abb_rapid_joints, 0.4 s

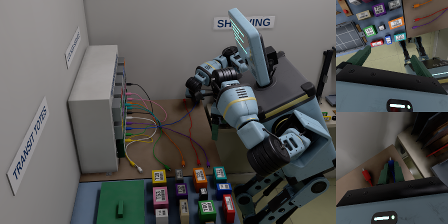R joints 116 88 -107 125 61 -104 150, 315 -533 16, -20 -54 -82, -94 35 0, 14. L joints 149 49 -76 117 127 -111 49, 356 215 334, 0 -1 -100, -48 -88 1, 110. Torso joints 379. Base. Camera 626 1227 1056, -6 -84 -53, -100 8 -1
T_ROB_R: MoveAbsJ [116.3,87.8,-107.4,125.0,60.6,-104.0,149.8], vmax, fine, tool0;
T_ROB_R: g_MoveTo 13.8;
T_ROB_L: MoveAbsJ [149.0,49.0,-76.1,117.4,126.6,-110.8,49.3], vmax, fine, tool0;
T_ROB_L: g_MoveTo 110.0;
Set_torso [378.6];
Set_base [0.0,0.0,0.0];

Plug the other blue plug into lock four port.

T_ROB_R: MoveAbsJ [120.9,91.0,-99.6,133.4,61.6,-110.6,137.9], vmax, fine, tool0;
T_ROB_R: g_MoveTo 0.0;
T_ROB_L: MoveAbsJ [149.0,49.0,-76.2,117.3,126.5,-110.8,49.3], vmax, fine, tool0;
